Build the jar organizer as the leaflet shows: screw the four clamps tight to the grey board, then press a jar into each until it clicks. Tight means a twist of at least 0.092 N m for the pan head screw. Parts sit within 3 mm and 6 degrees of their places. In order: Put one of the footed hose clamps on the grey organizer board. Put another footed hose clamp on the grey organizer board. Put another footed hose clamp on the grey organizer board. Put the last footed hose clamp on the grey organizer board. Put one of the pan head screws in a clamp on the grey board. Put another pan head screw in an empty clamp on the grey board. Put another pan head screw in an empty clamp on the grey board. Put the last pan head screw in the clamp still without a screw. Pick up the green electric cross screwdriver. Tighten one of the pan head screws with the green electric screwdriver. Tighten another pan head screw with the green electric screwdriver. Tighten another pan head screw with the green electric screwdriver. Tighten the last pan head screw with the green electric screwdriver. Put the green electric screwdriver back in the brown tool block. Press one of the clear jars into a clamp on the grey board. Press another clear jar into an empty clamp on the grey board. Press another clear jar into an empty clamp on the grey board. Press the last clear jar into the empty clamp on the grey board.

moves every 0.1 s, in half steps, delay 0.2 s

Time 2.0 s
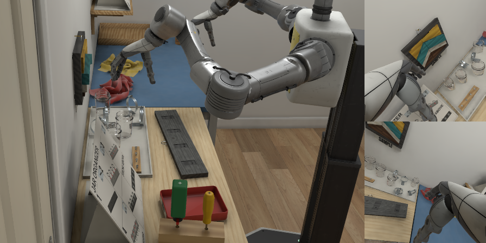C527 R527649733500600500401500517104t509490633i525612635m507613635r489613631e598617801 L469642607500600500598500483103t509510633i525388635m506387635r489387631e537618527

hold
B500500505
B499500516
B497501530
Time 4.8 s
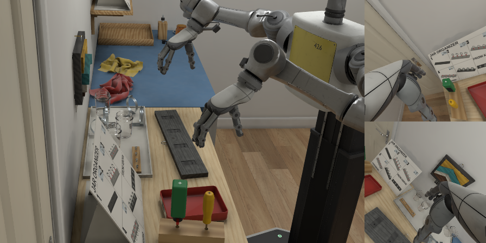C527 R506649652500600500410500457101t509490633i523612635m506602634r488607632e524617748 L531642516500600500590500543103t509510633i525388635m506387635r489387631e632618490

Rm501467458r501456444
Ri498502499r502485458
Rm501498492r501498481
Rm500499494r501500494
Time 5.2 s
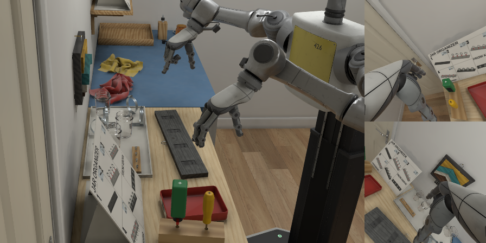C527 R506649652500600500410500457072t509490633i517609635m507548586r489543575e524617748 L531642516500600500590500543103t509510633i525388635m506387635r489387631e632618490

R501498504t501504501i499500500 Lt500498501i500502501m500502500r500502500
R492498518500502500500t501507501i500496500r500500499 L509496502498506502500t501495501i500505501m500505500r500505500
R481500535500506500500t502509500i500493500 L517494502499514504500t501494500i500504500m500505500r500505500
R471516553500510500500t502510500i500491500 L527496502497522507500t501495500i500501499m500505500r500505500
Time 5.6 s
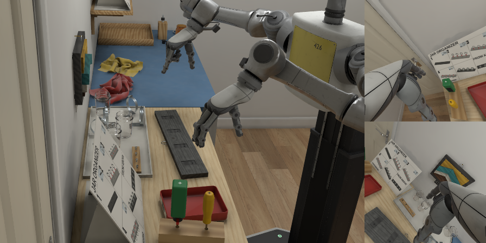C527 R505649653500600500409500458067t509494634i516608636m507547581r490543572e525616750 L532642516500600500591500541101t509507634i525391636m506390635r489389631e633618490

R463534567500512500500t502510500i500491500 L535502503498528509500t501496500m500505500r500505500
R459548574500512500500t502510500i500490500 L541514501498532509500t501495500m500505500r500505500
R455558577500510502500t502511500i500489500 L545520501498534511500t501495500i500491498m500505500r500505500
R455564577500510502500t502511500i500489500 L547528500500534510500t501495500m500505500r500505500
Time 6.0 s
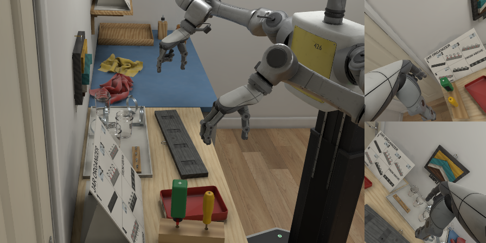C527 R497656666501600500406501465048t511506634i516595636m507547581r489543572e536613761 L538643516494600498597506523088t510501634i524397637m506396635r489396631e645617488

R457568575500512502500t502511500i500489500 L547532500500534510500t501495500m500505500r500505500
R456570573498512502500t502509500i500489500 L547536500500536510500t501495500m500505500r500505500
R456570571498512502500t501508500i500495500 L547538500502536510500t501495500m500505500r500505500
R458570570500510500500t501506500i500495500 L549538500502534510500t501495500m500505500r500505500
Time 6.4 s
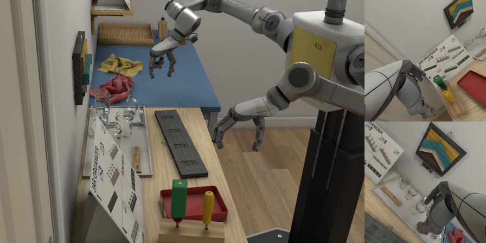C527 R487670682500600500404500472028t514520634i516581636m507547580r489543572e546609769 L547649516486599500599514497082t511494634i524390636m506402635r489402631e663615489

R458572572500510500500t499500500i500494499m500500499r500500499 L549540498504534509500t501495500m500505500r500505500
R458574572500512502500t500509498i501484497m500500497r500500497 L549542498504536509500t501496500m500505500r500505500
R459574568500512502500t500500501i500499500m500501500r500501500 L547544498504536509500t501496500m500505500r500505500
R462568563500510502500t500503500i500499500m500500501r500500501 L547546498504534509500t501496500m500505500r500505500
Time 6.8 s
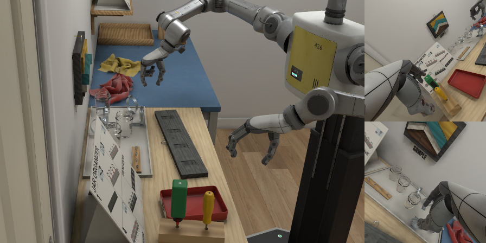C527 R476688699501600500402501481014t515527633i517569634m507547578r489543570e550611772 L558659517479597507592523468072t512488634i524390636m506409635r489409631e677608492

R467560556500510502500t499498501i499507501 L549546498506534509500m500505500r500505500
R476548542500508502500m500500501 L549546498508536509500t501497500m500505500r500505500
R484530528500506502500 L547546498508536507500t500497500m500505500r500505500
R493514514 L547548498508536507500m500505500r500505500
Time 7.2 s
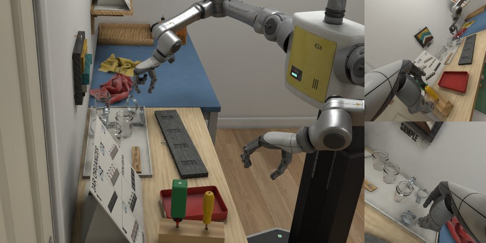C527 R469700710500600500401500487019t515526634i516575635m507547580r489543571e550616773 L567669517474595516579531447065t513484634i524390636m506416635r489415631e683606494

L549546498508536507500t500497500m500505500r500505500
L549546500510536506500t500497500m500505500r500505500
L547548500510538506500m500505500r500505500
L545548499509538504500t500497500m500505500r500505500e490572500
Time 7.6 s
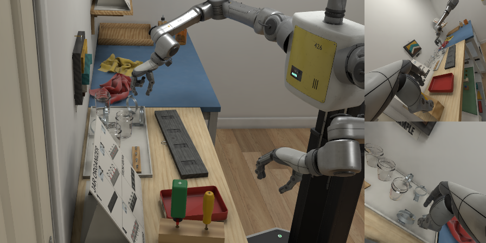C527 R469701711500600500401500488019t514526634i516576635m507547580r489543571e550618773 L575678517474593526564537433060t513481634i524390636m506421635r489421631e686619494

L541548499509536504500m500505500r500505500e486564501
L537542500509534502500t500498500m500505500r500505500
L533536501509530502500t500497500m500505500r500505500
L525526501506524501500m500505500r500505500
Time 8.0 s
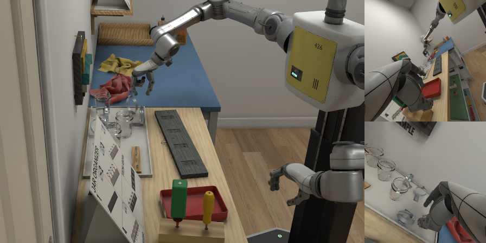C527 R469701711500600500401500488019t514526634i516576635m507547580r489543571e550618773 L585688517479589539541545420053t514479634i524390636m506428635r489428631e684632494

L517518502504516499500t500497500m500505500r500505500
L511508502502510500500t500497500m500505500r500505500
L504502501502504500500m500505500r500505500
Lt500497500m500505500r500505500
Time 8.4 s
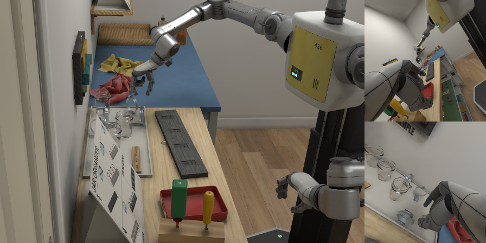C527 R469701711500600500401500488019t514526634i516576635m507547580r489543571e550618773 L588692517482588543533547418047t514476634i524390636m506434635r489434631e682638495

L502498502t500497500m500505500r500505500
Lm500505500r500505500
Lt500497500m500505500r500505500
L504498501t500497500m500505499r500505500
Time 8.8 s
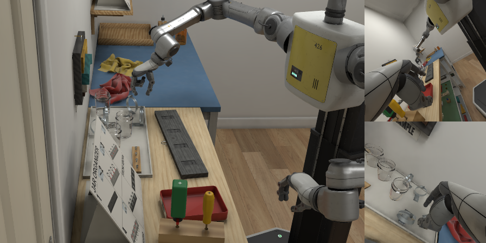C527 R469701711500600500401500488019t514526634i516576635m507547580r489543571e550618773 L588692517482588544532547418041t515472634i524390636m506441636r489441631e682638495

R504498499 Lt501497500m500504499
L504498501t501497500m500502500
Lt501497500
Lt500497500
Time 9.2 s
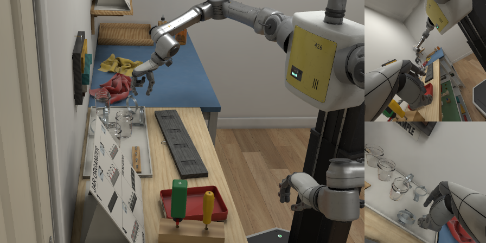C527 R469701711500600500401500488019t514526634i516576635m507547580r489543571e550618773 L588691517482588544533547418035t515469634i524390636m506445635r489445631e682638495

L502498500t500497500
Lt500497500
Lt500497500
Lt500497500
Lt500497500
R500512502 Lt500497500
R498530502 Lt500497500
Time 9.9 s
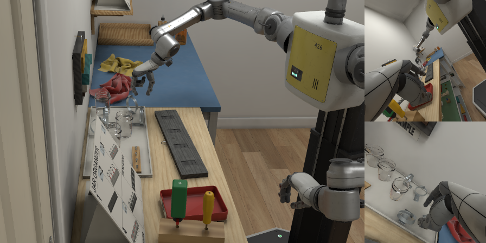C527 R469701711500600500401500488019t514526634i516576635m507547580r489543571e550618773 L588691517482588544533547418029t516463634i524390636m506445635r489445631e682638495

R498546502 Lt500497500
R498552502 Lt500497500
R500544502500500500500 Lt500497500
R502532502 Lt500497500
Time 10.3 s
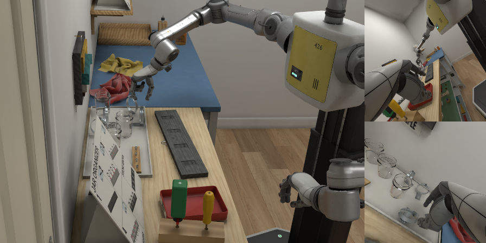C527 R468711711500600500401500488019t514526634i516576635m507547580r489543571e549624772 L588691517482588544533547418025t517459634i524390635m506445635r489445631e682638495

R502520500 Lt500497500
R502514500 Lt500497500
R502508500 Lt500497500
Lt500496498i500502500m500502499r500477500
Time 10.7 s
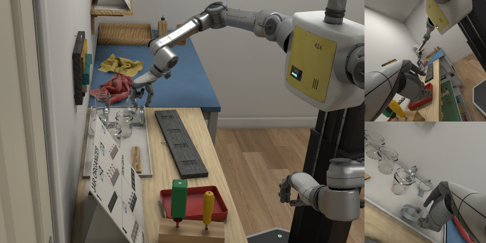C527 R468715711500600500401500488019t514526634i516576635m507547580r489543571e549628771 L588691517482588544533547418022t517456634i524390635m506445635r489445631e682638495

Lt500501500i501499500m500501500r500486501
Rt501503500 Lt500499501i501501500m500501500r500505500
Rt501506500i500496500 Lt500499501m500499500r500507499
Rt501506500 Li500500499m500500499r500506499
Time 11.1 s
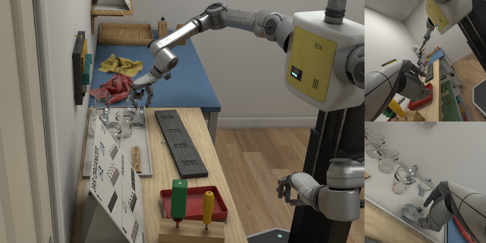C527 R468716711500600500401500488018t515527634i516576635m507547580r489543571e549629771 L588691517482588544533547418020t517456635i525394637m506445636r489437633e682638495

Rt501505500 Lr500502499
Rt501504500i500496500 Li500496498m500501500r500505500
Rt501504500i500496500 Lt500498499i500494498m500501500r500502500
Rt501504500i500496500 Lt501487495i500498499m500503498r500480500
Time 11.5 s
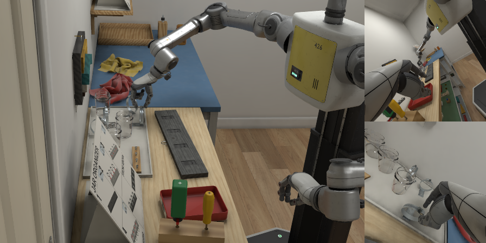C527 R468716711500600500401500488010t516533634i517572635m507547580r489543571e549629771 L588691517482588544533547418017t518454635i525397637m506445635r489441631e682638495

Rt501504500i500496500 Lt500500499i500492498m500501500r500488501
Rt501504500i500496500 Lt500502501i500495498r500506500
Rt501504500i500496500 Lm500501500r500506499
Rt501504500i501496500 Li500501499r500506499
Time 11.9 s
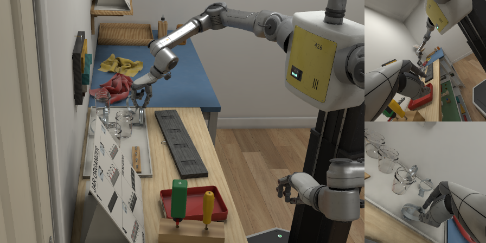C527 R468716711500600500401500488002t516538634i517566635m507547580r489543571e549629771 L588691517482588544533547418018t518453634i524392636m507445636r489436632e682638495

Rt500504499i500496499 Li500504500r500503499
Rt501515495i502486495m500500497r500500498 Li500504500r500505500
Rt503525489i504476489r500500497 Li501504500r500505500
Rt503528487i505473487m500500496r500500497 Li501504500r500505500
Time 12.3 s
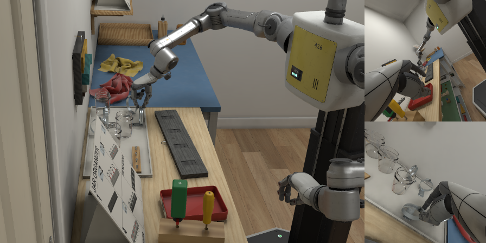C527 R468716711500600500401500488000t517540634i517564635m507547579r489543570e549629771 L588691517482588544533547418017t518454635i524396636m507445636r489441631e682638495

Rt503529487i505472487m500500497r500500497 Li500504500
Rt503528488i505473488m500500497r500500497 Li500504500
R502494502t503528487m500500497r500500497 Li500504500
R502490502t503528487m500500497r500500497 Li500504500
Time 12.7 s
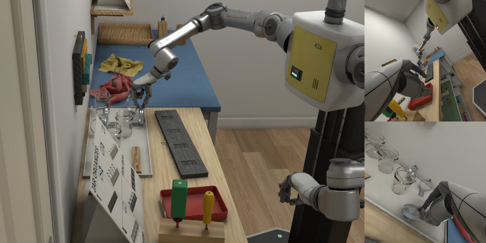C527 R468716711500600500401500488000t517541634i519564635m507547575r489543567e549629771 L588691517482588544533547418014t518454635i525401636m507445636r489445631e682638495

R502482500t503528487m500500497r500501497 Li500504500
R502476500t503527488m500500497r500501497 Li500504500
R502468502t503527488i504472487m500500497r500501497 Li500504500
R502466502t503527488m500500497r500501498 Li500504500
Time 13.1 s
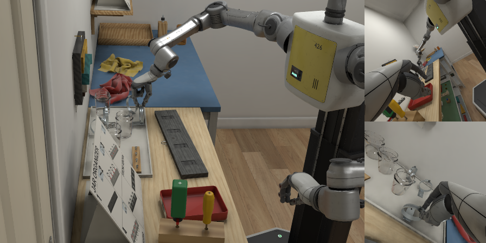C527 R468713711500600500401500488000t517541634i518564635m507548572r489544563e549627771 L588691517482588544533547418012t518454635i525406636m507445636r489445631e682638495

R502476500t503527488i504472487m500501497 Li500504500
Rt503527488r500502499 Li500505500
Rt503527488 Li500505500
Rt503527488 Li500505500
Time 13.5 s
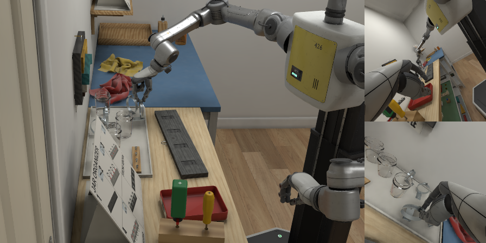C527 R468708711500600500401500488000t517541634i518564635m507548568r489546561e549623772 L588691517482588544533547418009t518454635i525412636m507445636r489445631e682638495

Rt503527488 Li500505500
R502498502t503527488 Li500505500
Rt503527488 Li500505500
R502496502498502498500t503527488 Li500506500
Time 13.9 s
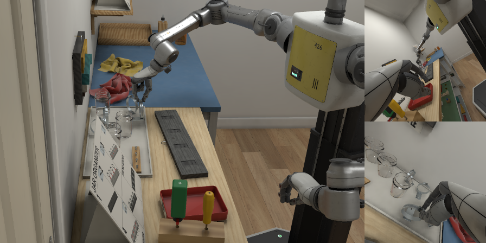C527 R468709711500600500401500488000t517541634i518564635m507549568r489547560e549623772 L588691517482588544533547418006t518454635i525418636m507445636r489445631e682638495

R504494499495508497500t504527488 Li500506500
R507490496492516493500t504527488 Li500506500
R509488496490524490500t504527488 Li500506500
R511486496487528488500t504527488 Li500506500
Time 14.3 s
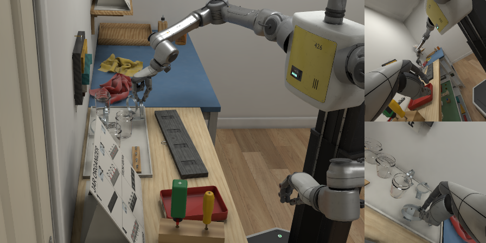C527 R469708711503600497400503494000t517541634i518564635m507549568r489547560e549623772 L588691517482588544533547418002t518453635i525425636m507445636r489445631e682638495

R513488493485532487500t504527488 Li500506500
R513490495485534487500t504527488 Li500506500
R513490495485534487500t504527488 Li500506500
R515490495487534486500t504527488 Li500506500
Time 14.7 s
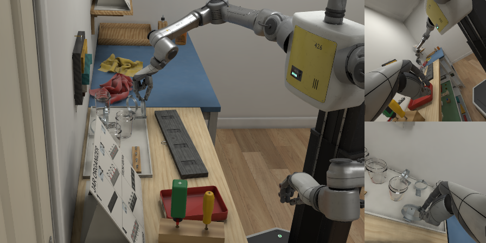C527 R471706709510598485402512516000t517541634i518564635m507549568r489547560e549623772 L588691517482588544533547418000t518453635i525432636m507445636r489445631e682638495

R515492493487534486500t504527488 Li500506500
R515492493487534486500t504527488 Li500506500
R515494493487534486500t504527488e500514500 Li500507500
R515494495487534486500t504527488 Lt500496498i499503498m500502499
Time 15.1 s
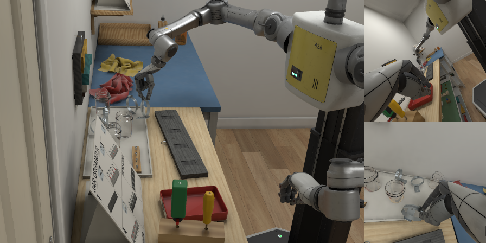C527 R475704707514594470413526541000t517541634i518564635m507549568r489547560e549624771 L588691517482588544533547418000t518454635i525440636m507445636r489445631e682638495

R517494494487534486500t504527488 Lt501492497i499505498m500503499
R517494492489534488500t504527488 Lt501487495i498506497m500504498
R517496492491536488500t504527488 Lt503472486i497516493m499508495
R515496493491536486500 Lt503476489i497514494m499507496
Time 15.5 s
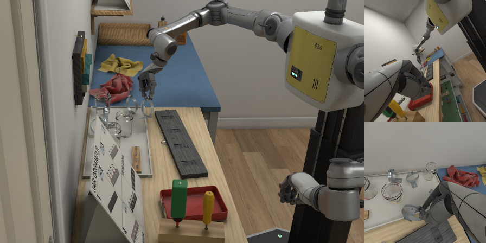C527 R478703704513590458428538559000t517541634i518564635m507549568r489547560e549625771 L588691517482588544533547418000t518452634i525442636m507446635r489445631e682638495

R515494493491534486500 Lt503474487i497516493m499507496
R517496492491534488500 Lt503474487m499507496
R519496492491536488500 Lt503474487i498517492
R519496494493536485500 Lt503475487m500506497
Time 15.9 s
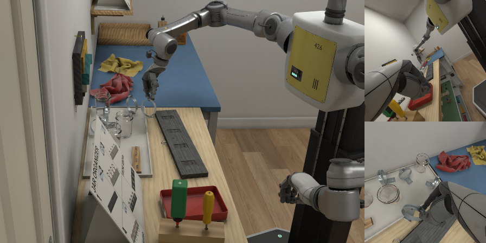C527 R480702703510586450447547571000t517541634i518564635m507549568r489547560e548627771 L588691517482588544533547418000t519449633i524441636m506448634r489445631e682638495

R517496492493536485500 Lt502476488
R517498492495536485500 Lt502479489i495516493m500502499
R518498490495536485500 Lt502481491i494514494
R518498490497536486500 Lt502482491m500501499
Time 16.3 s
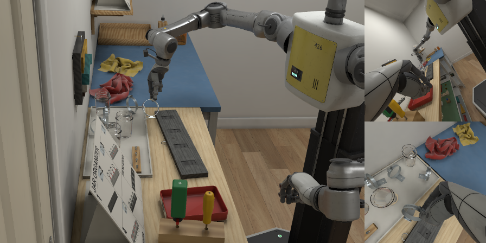C527 R484702701504583444474555579000t517541634i518564635m507549568r489547560e547628770 L588691517482588544533547418000t519447632i528441636m506451632r489445631e682638495

R518496490497534486500 Lt502480490i495516493m500502499
R519496492497534484500 Lt502478489i496518492
R518498490499536484500 Lt502478489
R516498490501536484500 Lt502479489
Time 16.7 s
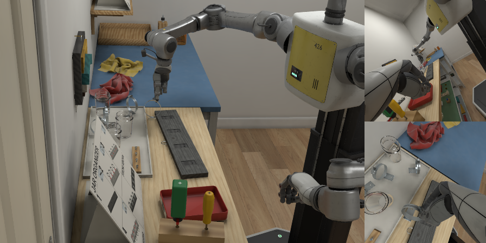C527 R487701698497581442505559581000t517541634i518564635m507549568r489547560e546631769 L588691517482588544533547418000t519447632i525439636m506451632r489445631e682638495

R516498490501536484500 Lt502479489
R518498490501536485500 Lt502478488
R518498488503534485500 Lt502478488
R518498488504534483500 Lt502478488
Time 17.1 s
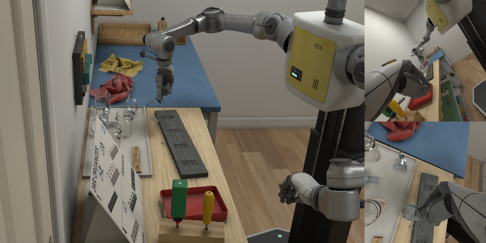C527 R490701696491582444530556577000t517541634i518564635m507549568r489547560e544634766 L588691517482588544533547418000t519447632i524439636m506451632r489445631e682638495

R518500488504534483500 Lt502478489
R518500488507534484500 Lt502478489
R518498488509534484500e486526481 Lt502478489
R516500488509534484500 Lt502479489
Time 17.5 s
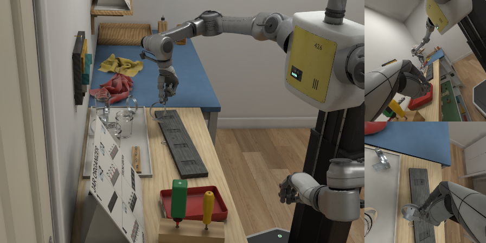C527 R493701694487586450555548568000t517541634i518564635m507549568r489547560e541637763 L588691517482588544533547418000t519447632i524439636m506451632r489445631e682638495

R516500488511534483500 Lt502480489
R516500488511534483500e478510476 Lt502480489
R516502488513532483500e474498475 Lt502479489
R515502486515532483500e474502473 Lt502478489
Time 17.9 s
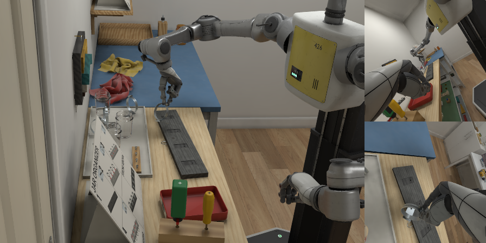C527 R497702691487591461578534552000t517541634i518564635m507549568r489547560e538641759 L588691517482588544533547418000t519447632i524439636m506451632r489445631e682638495

R514502487517530482500e474500473 Lt502478489
R514504489519530484500e474496473 Lt502478489
R514504489521530485500e471492469 Lt502478489
R514506487521526485500e471490469 Lt502479489
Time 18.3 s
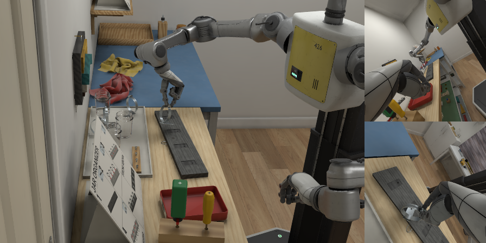C527 R500703689491597477592517536000t517541634i518564635m507549568r489547560e532640754 L588691517482588544533547418000t519447632i524439636m506451632r489445631e682638495

R510506490519524486500e470490467 Lt502479489
R509506492518520488500e475496471 Lt502479489
R507508494515514493500e482504475 Lt502479489
R503514497509506496500 Lt502479489
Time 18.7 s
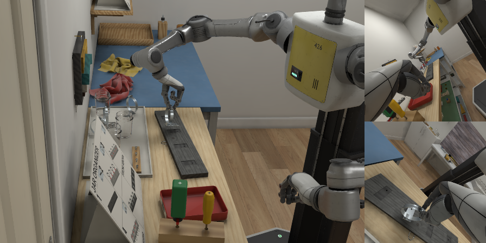C527 R501705687498600491597505523000t517541634i518564635m507549568r489547560e527638748 L588691517482588544533547418000t519447632i524439636m506451632r489445631e682638495

R502518502 Lt502479489
R502518502 Lt502479489
Lt502479489
Lt502479489
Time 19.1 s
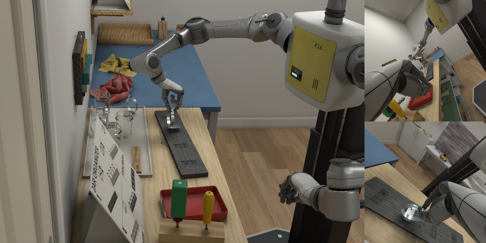C527 R502709687499600495598502520000t517541634i518564635m507549568r489547560e526640746 L588691517482588544533547418000t519447632i524439636m506451632r489445631e682638495

R502498502 Lt502479489
Lt502479489
Lt502479489
R500498502500502500500 Lt502479489
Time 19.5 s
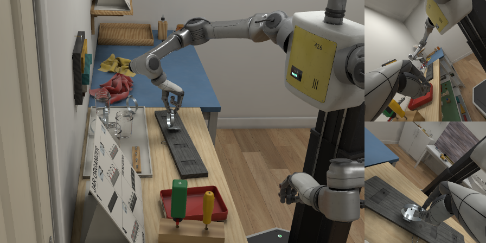C527 R502709687499600495598502521000t517541634i518564635m507549568r489547560e526640746 L588691517482588544533547418000t519447632i524439636m506451632r489445631e682638495

Lt502479489
Lt502479489
Lt502479489
R502502500498500500500 Lt502479489
R502506498498502498500 Lt502479489
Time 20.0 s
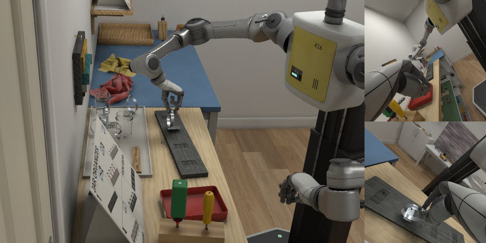C527 R502709687499600495598502520000t517541634i518564635m507549568r489547560e526640746 L588691517482588544533547418000t519447632i524439636m506451632r489445631e682638495

R500508498497502497500 Lt502479489
R500508500 Lt502479489
R502506500 Lt502479489
R502504502 Lt502479489
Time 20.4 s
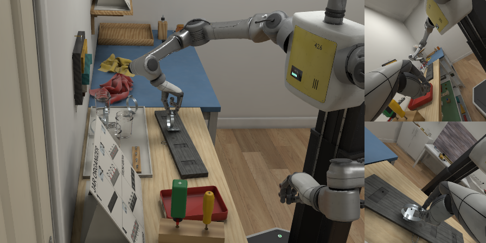C527 R502711686501600493598500519000t517541634i518564635m507549568r489547560e526642745 L588691517482588544533547418000t519447632i524439636m506451632r489445631e682638495

R503502503 Lt502479489
R504500507 Lt502479489
R505498505 Lt502479489
R505500503504500499500 Lt502479489
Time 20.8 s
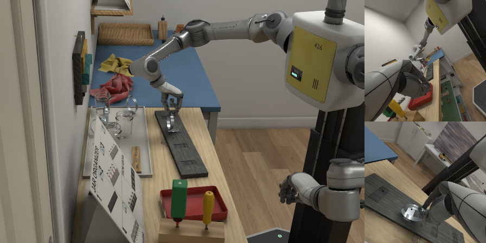C527 R502712687501600493598500519000t517541634i518564635m507549568r489547560e526642745 L588691517482588544533547418000t519447632i524439636m506451632r489445631e682638495

R502502498508500498500 Lt502479489
R498502492512500497500e482502473 Lt502479489
R497504488514500497500e479500468 Lt502479489
R497506488512500497500e479498468 Lt502479489
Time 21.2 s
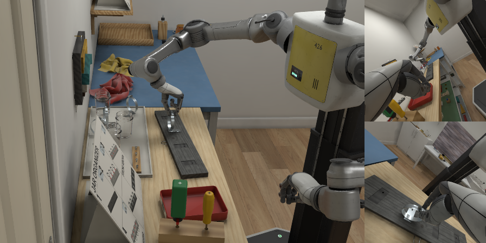C527 R502712686502600498598498519000t517541634i518564635m507549568r489547560e525642743 L588691517482588544533547418000t519447632i524439636m506451632r489445631e682638495

R498504490508500498500e482496473 Lt502479489
R499502494504500499500e486492481 Lt502479489
R500502498e492492490 Lt502479489
Re492492491 Lt502479489
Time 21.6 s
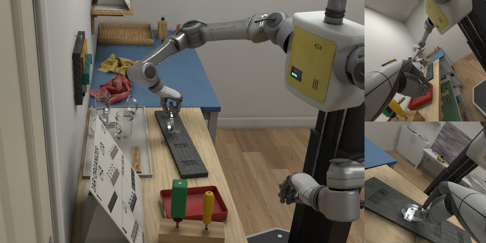C527 R501713684504600505598495518000t517541634i518564635m507549568r489547560e521641738 L588691517482588544533547418000t519447632i524439636m506451632r489445631e682638495

R500502502t507526488 Lt502479489
Rt507526489 Lt502479489
Rt507526489 Lt502479489
Rt507526489 Lt502479489
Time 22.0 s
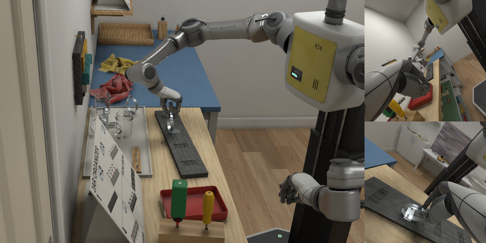C527 R501713684504600505598496519000t517541634i518564635m507549568r489547560e520639738 L588691517482588544532547418000t519447632i524439636m506451632r489445631e682638495

Rt507526488 Lt502479489
Rt507527488 Lt502479489
Rt507526488 Lt502479489
Rt507526489 Lt502479489
Rt507526489 Lt502479489
Rt506524490i504474488 Lt502479489
Rt503511496i501488496 Lt502479489
R500500502t500500499i501500500 Lt502479489
Rt500499500i500501500 Lt502479489
Lt502479489
R503498503t500499500i500500499 Lt502479489
Rt500499500i500501500 Lt502479489
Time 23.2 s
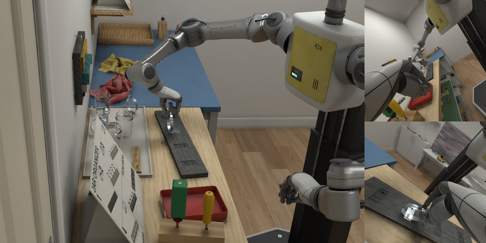C527 R501713684504600505598496519002t517539634i518566636m507549568r489547560e520639738 L588691517482588544533547418000t519447632i524439636m506451632r489445631e682638495

R502498502t499494500i500505500m500500502r500499502 Lt502479489
Rt498489500i499510500r500498505 Lt502479489
Ri499508500m500499507r500497507 Lt502479489
Rt499494500i499503500m500500506r500498507 Lt502479489
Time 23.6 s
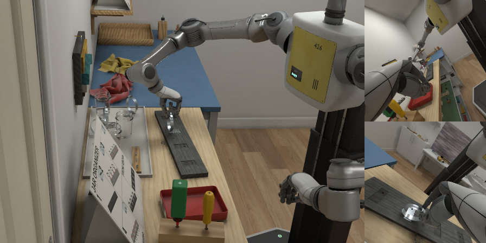C527 R501713684504600505598496519007t516536634i518569635m507548569r489546561e520639738 L588691517482588544533547418000t519447632i524439636m506451632r489445631e682638495

Rm500500507r500499505 Lt502479489
Ri500498500m500499505r500500503 Lt502479489
Rm500499504r500500502 Lt502479489
Lt502479489
